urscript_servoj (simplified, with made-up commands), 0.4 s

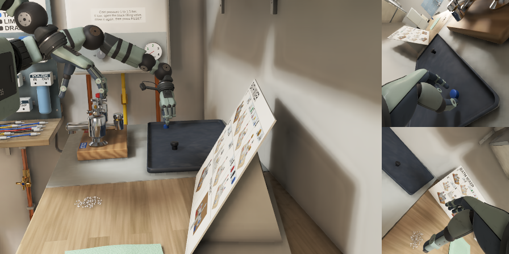R joints 158 51 61 137 73 -9 -7, 402 -209 248, 0 0 -100, 100 0 0, 81, tips 13 -10 103, 18 89 104, 3 90 105, -11 90 102. L joints 109 43 22 57 -1 -61 -106, 558 372 29, 0 1 -100, -25 97 0, 17, tips 13 -19 105, 13 -60 105, 5 -37 62, -8 -34 55. Torso joints 767. Base. Camera 663 -1212 433, -1 97 -26, 100 0 -2
right: servoj([2.7495, 0.8879, 1.0575, 2.3930, 1.2741, -0.1593, -0.1283])
right: rq_move(0)
right: set_thumb([0.013, -0.010, 0.103])
right: set_index([0.018, 0.089, 0.104])
right: set_middle([0.003, 0.090, 0.105])
right: set_ring([-0.011, 0.090, 0.102])
left: servoj([1.9030, 0.7540, 0.3895, 0.9998, -0.0198, -1.0728, -1.8530])
left: rq_move(202)
left: set_thumb([0.013, -0.019, 0.105])
left: set_index([0.013, -0.060, 0.105])
left: set_middle([0.005, -0.037, 0.062])
left: set_ring([-0.008, -0.034, 0.055])
set_torso([0.767])
set_base([0.000, 0.000, 0.0000])

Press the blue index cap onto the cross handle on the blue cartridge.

left: servoj([1.8688, 0.7529, 0.4011, 0.9898, -0.0342, -1.0587, -1.8546])
left: rq_move(231)
left: set_thumb([0.013, -0.026, 0.105])
left: set_index([0.013, -0.055, 0.105])
left: set_middle([0.005, -0.036, 0.062])
left: set_ring([-0.008, -0.034, 0.056])
